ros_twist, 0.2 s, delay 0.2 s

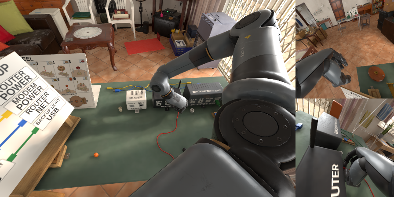R 358 -419 34, 4 -12 -99, -84 -54 3, 0, tips 12 38 107, 24 54 110, 6 44 71, -13 41 63. L 457 403 498, 27 -13 -95, -18 -98 9, 30, tips 17 -23 123, 26 -70 124, 6 -70 124, -15 -70 121. Base. Head -35 50. Camera 111 -43 614, 53 -37 -77, -57 -82 0

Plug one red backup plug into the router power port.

right_twist: {linear: {x: -0.002, y: 0.004, z: 0.000}, angular: {x: 0.00, y: 0.00, z: 0.00}}
right_gripper: {position: 0.000}
right_thumb: {thumb_x: 0.001, thumb_y: 0.007, thumb_z: -0.003}
right_index: {index_x: 0.000, index_y: -0.007, index_z: -0.001}
right_middle: {middle_x: 0.000, middle_y: 0.000, middle_z: 0.000}
right_ring: {ring_x: 0.000, ring_y: 0.000, ring_z: 0.000}
left_twist: {linear: {x: 0.000, y: 0.000, z: 0.000}, angular: {x: 0.00, y: 0.00, z: 0.00}}
left_gripper: {position: 0.031}
left_thumb: {thumb_x: 0.000, thumb_y: 0.000, thumb_z: 0.000}
left_index: {index_x: 0.000, index_y: 0.000, index_z: 0.000}
left_middle: {middle_x: 0.000, middle_y: 0.000, middle_z: 0.000}
left_ring: {ring_x: 0.000, ring_y: 0.000, ring_z: 0.000}
cmd_vel: {linear: {x: 0.000, y: 0.000}, angular: {z: 0.00}}
head: {pan: 0.00, tilt: 0.00}
